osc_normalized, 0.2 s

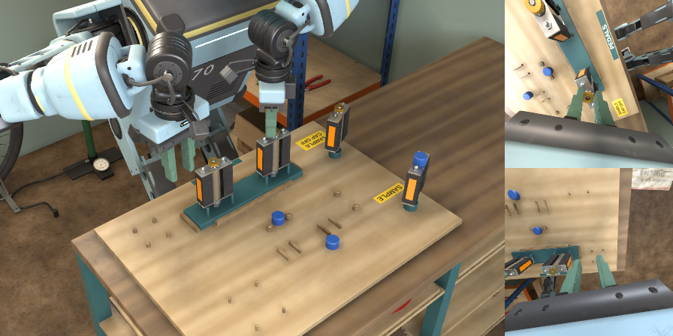R 438 -301 1058, 0 0 -100, 14 -99 0, 28. L 374 -48 996, 0 -1 -100, -78 63 -1, 20. Base. Camera 1187 -723 1762, -61 47 -64, 61 79 0

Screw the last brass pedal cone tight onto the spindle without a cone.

[0.000, 0.000, 0.000, 0.000, 0.000, 0.000, 0.49, -0.010, 0.007, 0.000, 0.003, 0.001, -0.500, 1.00, 0.000, 0.000, 0.000]
